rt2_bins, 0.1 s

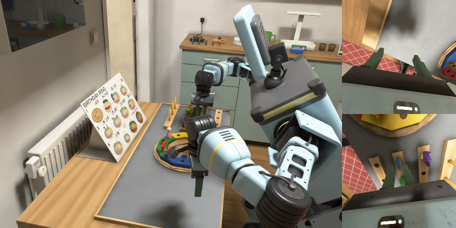R 444 -235 93, 0 0 -100, 100 1 0, 23. L 391 353 150, 0 1 -100, 26 -96 -1, 80. Base. Camera 330 1111 781, 18 -88 -45, -98 -21 3

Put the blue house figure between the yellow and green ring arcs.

0 128 128 121 128 128 128 202 128 128 128 128 128 128 70 128 128 128
